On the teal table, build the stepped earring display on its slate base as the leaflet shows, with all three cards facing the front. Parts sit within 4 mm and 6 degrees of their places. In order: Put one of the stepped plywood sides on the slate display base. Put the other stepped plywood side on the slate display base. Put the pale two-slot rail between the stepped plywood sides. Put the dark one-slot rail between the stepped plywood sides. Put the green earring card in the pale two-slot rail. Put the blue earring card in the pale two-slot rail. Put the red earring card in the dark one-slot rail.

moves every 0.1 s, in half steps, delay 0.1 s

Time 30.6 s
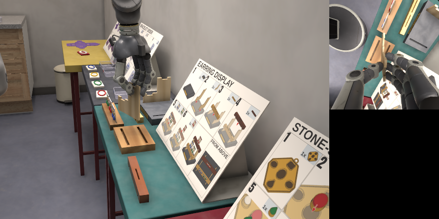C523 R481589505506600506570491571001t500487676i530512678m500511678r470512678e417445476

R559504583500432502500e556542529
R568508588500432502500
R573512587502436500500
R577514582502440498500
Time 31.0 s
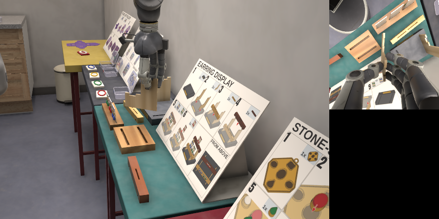C523 R495590527501600507519493598001t500487676i530512678m500511678r470512678e432458484

R578516580502442500500
R578522576502446500500
R565532562502456498500
R546536545502468498500
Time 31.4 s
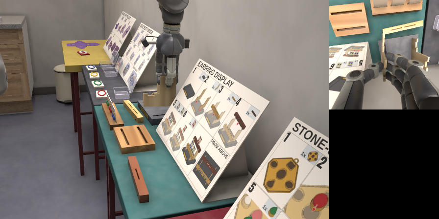C523 R512594544497600507477492597001t500487676i530512678m500511678r470512678e446476490

R524528524502484498500
R509518507
R500510500
R498506498502500500500
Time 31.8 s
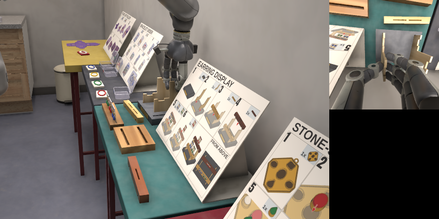C523 R517600548497600507466492594001t500487676i530512678m500511678r470512678e449483492

hold
R500502500
R500500500
hold
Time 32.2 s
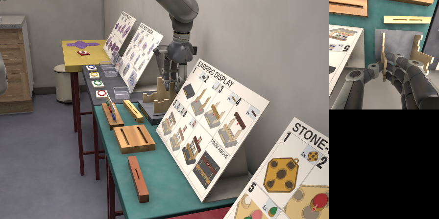C523 R516601548497600508466492594001t500487676i530512678m500511678r470512678e450483492

hold
R500502500502500502500
R500504498504498501500
R500508498502498502500
R500512500
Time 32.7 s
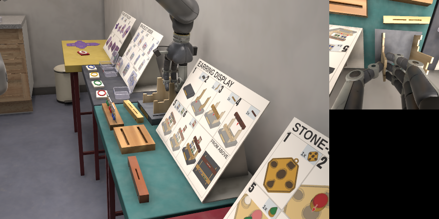C523 R516601548496600509466490593001t500487676i530512678m500511678r470512678e450483491

R500514500
R500512500
R502510498
R502510500
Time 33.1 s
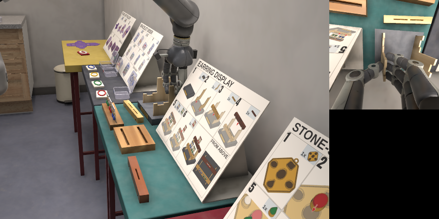C523 R516604548496599509466490593001t500487676i530512678m500511678r470512678e451485491

R500510500
R500508500
R500506500
hold
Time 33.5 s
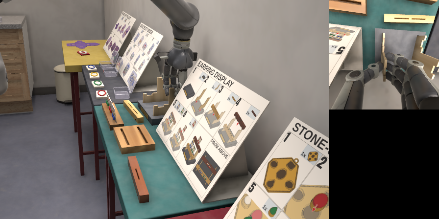C523 R517606548496599509466490593001t500487676i530512678m500511678r470512678e452486491

hold
Rt500507497i500497499m500495498r500497499
Rt500502499i500499500m500498499r500499500
Rt500499500i500501500m500501500r500501500
Rt500498500i500502500m500502500r500502500
Rt500497500i500504500m500504500r500504500
Rt500496500i500505500m500505500r500505500
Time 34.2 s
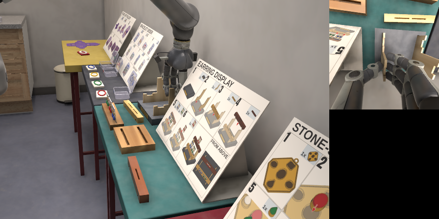C523 R517606548496599509466490593005t500485676i530513678m500513678r470513678e452486491

Rt500487500i500512500m500512500r500512500
Ri500511500m500512500r500511500
Rt500490500m500509500
hold
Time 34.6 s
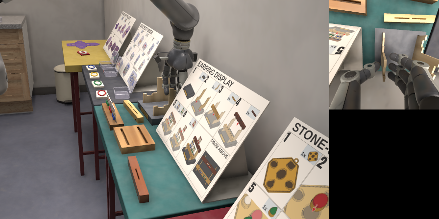C523 R517607548496599509466490593026t500475676i530524678m500524678r470524678e452486491

hold
hold
R500498500
R500488500
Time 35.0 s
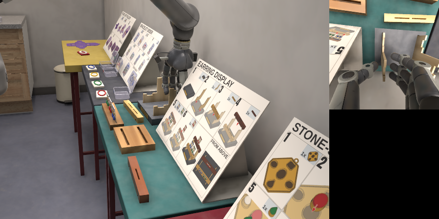C523 R517607548496599509466490593031t500472676i530526678m500526678r470526678e452486491

R500474500
R500460498
R496450501500498500500
R483448505498482498500
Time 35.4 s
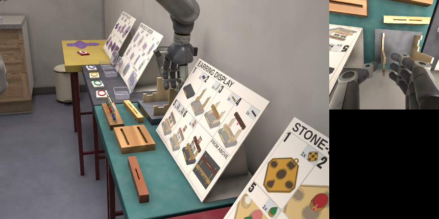C523 R517600548496599509465490593032t500472676i530526678m500526678r470526678e451483491

R465454512498464498500
R446476519497446496500
R435498523495434497500
R429510524495428497500
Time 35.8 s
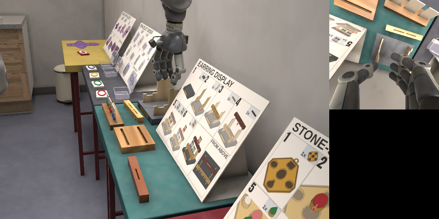C523 R507593551496600506438492578032t500472676i530526678m500526678r470526678e446476489

R431518524495428495500
R431522522497428494500
R429526524497428494500
R429532524499430494500e481492517
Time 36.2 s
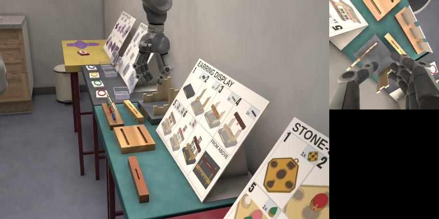C523 R492597556498600502406497533032t500472676i530526678m500526678r470526678e442473491

R429538522499430494500
R431548522499430494500
R437558521501434494500
R452568514501452496500
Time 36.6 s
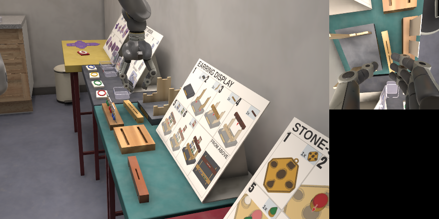C523 R477606561502600501402502479032t500472676i530526678m500526678r470526678e439472495

R471570507500472498500
R488552504500488500500
R498530500
R500512498502500500500
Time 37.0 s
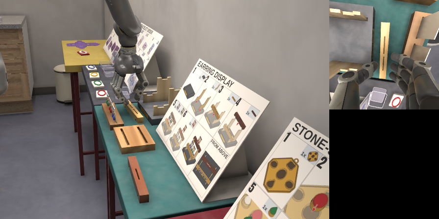C523 R471619563503600501408504461032t500472676i530526678m500526678r470526678e440478500

R500504500
R500502500
R500502500
hold
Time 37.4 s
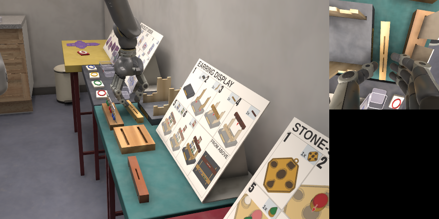C523 R471621563504600502408504461032t500472676i530526678m500526678r470526678e441479500

hold
R500506500
R500516500
R500526498
R500532498
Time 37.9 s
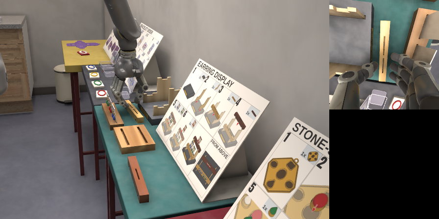C523 R471623563504600502408504461032t500472676i530526678m500526678r470526678e441480501

R500526500
R500518500
R500508500
hold
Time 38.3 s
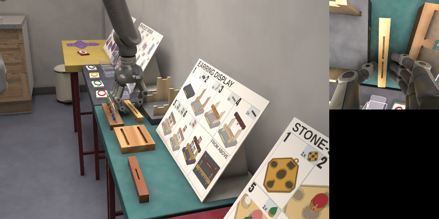C523 R471628563504600502408504461032t500471676i530526678m500526678r470526678e442484502

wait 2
Rt500505500i500496500m500495500r500496500
Ri500495500
Rt500505500m500494500r500496500
Rt500505500i500495500m500494500r500496500
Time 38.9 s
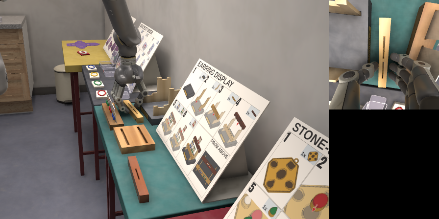C523 R471628563504600502408504461026t500474676i530524678m500524678r470524678e442484503

Rt500505500i500495500m500494500r500496500
Rt500501500i500495500m500499500r500496500
Rt500504499i500499500m500498499r500499500
Rt500509497i500498499m500495498r500498499
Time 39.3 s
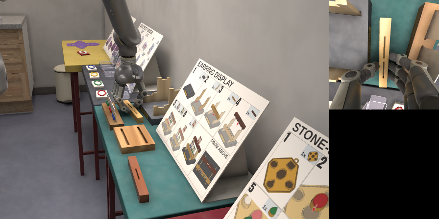C523 R471628563504600502408504461021t500476677i530519679m500520679r470521678e442484503

Rt500514494i500495498m500493497r500495498
Rt500515494i500494497m500492497r500494498
Rt500515494i500493497m500491497r500493497
R500492500t500514495
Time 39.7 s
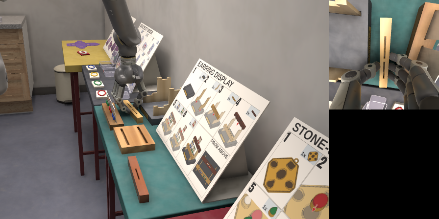C523 R471628563504600502408504461019t500478676i530520678m500520678r470521678e442484503

R500478500i500492498r500493498
R502458500
R508440499
R527424502498502500500
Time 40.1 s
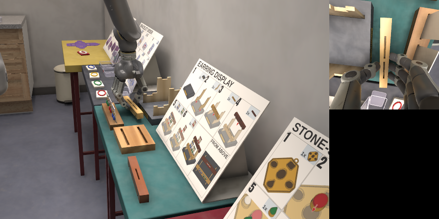C523 R472620563504600502408504461019t500478676i530520678m500520678r470521678e441479500

R545420503498504500500
R568434505500506500500
R584456504500506500500
R580486503500506502500
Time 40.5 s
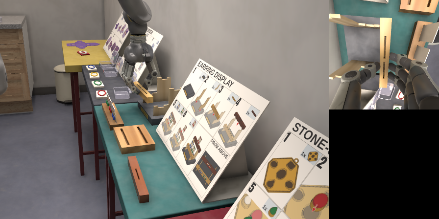C523 R483606563504600501407504464019t500478676i530520678m500520678r470521678e442475496

R561508504500504500500
R533518501
R508516501
R500510500500502500500
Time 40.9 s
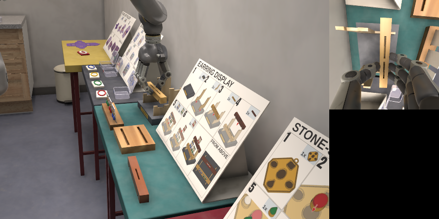C523 R494608564503600501406504466019t500478676i530520678m500520678r470521678e447483496

R500506500
hold
hold
hold
R500504502499500504500
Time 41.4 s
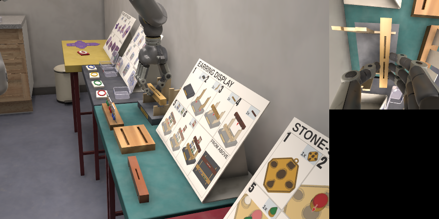C523 R494609564503600501406503467019t500478676i530520678m500520678r470521678e447483496

R502508502495500509500
R502508500
R500506500
R498504500500502500500
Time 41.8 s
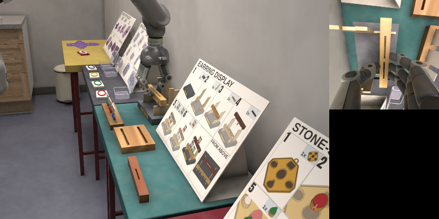C523 R494611564499600499406499467019t500478676i530520678m500520678r470521678e449487497

R500506500
R502508500
R500510500
R500512500
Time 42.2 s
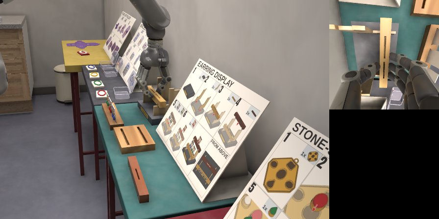C523 R494612564499600499405499467019t500478676i530520678m500520678r470521678e449488497

R500516500
R500516500
R500514498
Rt500513496i500492497r500492497
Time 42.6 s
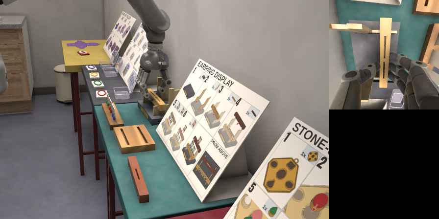C523 R494615564499600499405499468019t500478676i530520678m500520678r470521678e449490498

hold
hold
R500502500t500510497i500494498m500493498r500494498
Rt500503499i500498500m500498500r500498500
Rt500499500i500501500m500501500r500501500
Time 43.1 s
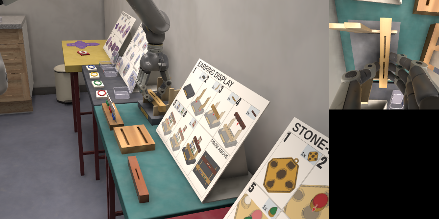C523 R494616564499600499405499467019t500478676i530520678m500520678r470520678e450490498

Rt500498500i500502500m500502500r500502500
Rt500497500i500504500m500504500r500504500
Rt500496500i500505500m500504500r500505500
Rt500492500i500508500m500508500r500507500
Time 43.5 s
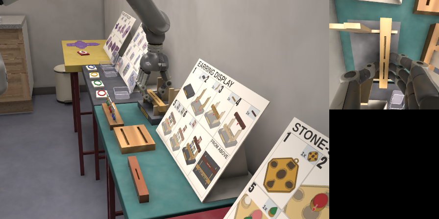C523 R494616564499600499405499467026t500475676i530523678m500524679r470524678e450490498

Rt500494500r500505500
hold
Rm500502499
R500496500m500500499
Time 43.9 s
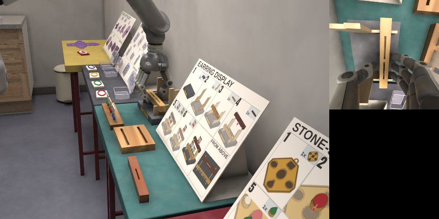C523 R494616564499600499405499467038t500469676i530529678m500530679r470529678e450490498

R500488500
R500476498
R499460492500504500500
R497452482500512500500
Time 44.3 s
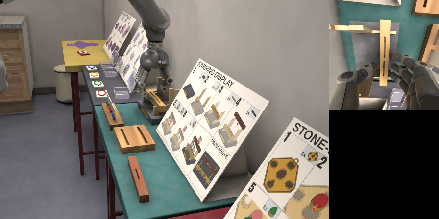C523 R494612564499600499405499468037t500469676i530530678m500529678r470529678e449489497

R488458455500532502500
R481472424500554502500e478432463
R480484404500566502500
R477492400500570502500
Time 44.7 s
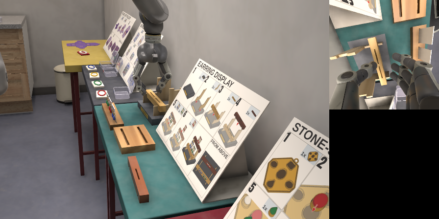C523 R492605552499600500400499498037t500469676i530530678m500529678r470529678e446477491

R477498400500572502500
R477500398500572502500
R477502398500572502500
R479502400500572502500
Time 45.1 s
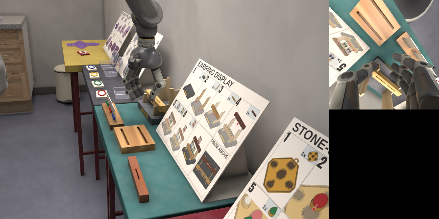C523 R486604527498600502418497557037t500469676i530530678m500529678r470529678e439462480

R481502402500570502500
R486504403500570502500
R490506402500572502500
R494506404500572502500
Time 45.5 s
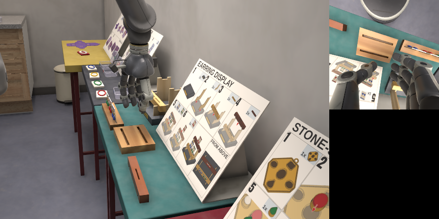C523 R482605505499600504460496591037t500469676i530530678m500529678r470529678e435455472

R496506405500570502500
R499508407500570500500e493490481
R503510408500572500500e495494485
R505510410500572500500
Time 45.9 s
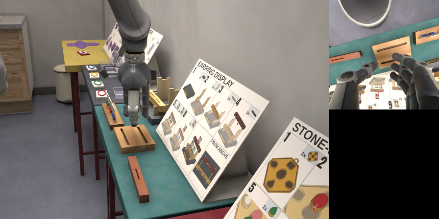C523 R482607487501600505507495600037t500469676i530530678m500529678r470529678e434453468

R507510410500570500500
R511512411500570500500
R511514411500572500500
R514514413502572500500
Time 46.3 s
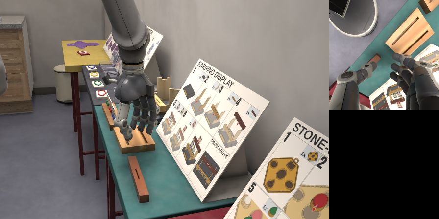C523 R485610464504600504564494576037t500469676i530530678m500529678r470529678e436453461

R512518413502570500500
R512522415500568498500
R510532429500556498500
R507542448500542500500
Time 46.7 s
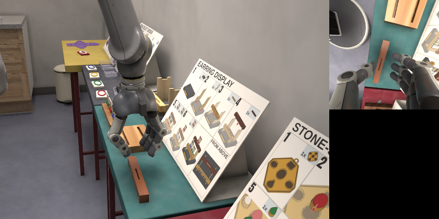C523 R487614448506600503592493540037t500469676i530530678m500529678r470529678e440455456

R505536471500524500500
R503524491
R498512500
R498506500
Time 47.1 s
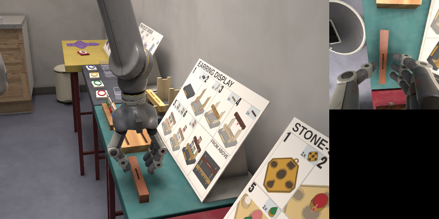C523 R488621443506600502597493525037t500469676i530530678m500529678r470529678e446460452

hold
hold
R500500502
hold
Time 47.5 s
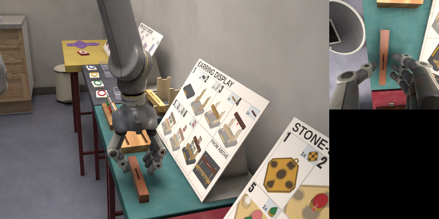C523 R488621442507600502596493526037t500469676i530530678m500529678r470529678e447461452

hold
hold
R500508500
R500516500
R500524500
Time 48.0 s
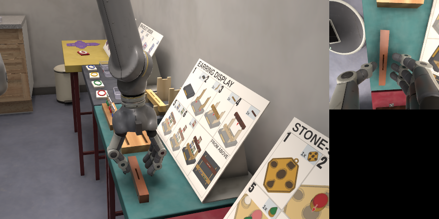C523 R488622443506600502596493526037t500469676i530530678m500529678r470529678e447462452

R500530500
R500526500
R500518500
hold
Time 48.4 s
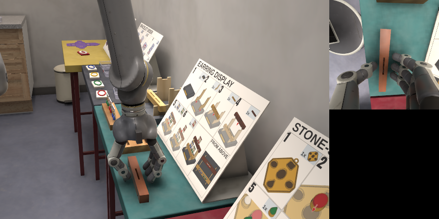C523 R488628443506600502596493526037t500469676i530530678m500529678r470529678e452466450

R498502500
hold
hold
R500500500t500505500i500495500m500496500r500496500
Ri500494500r500495500
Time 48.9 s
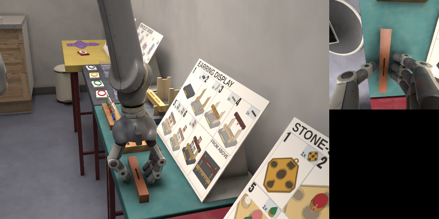C523 R488629443507600502596493526037t500469676i530529678m500529678r470529678e452466449

Rt500505500m500496500
Rt500505500i500494500m500496500r500495500
Rt500505500i500494500m500496500r500495500
Rt500505500i500494500m500496500r500495500
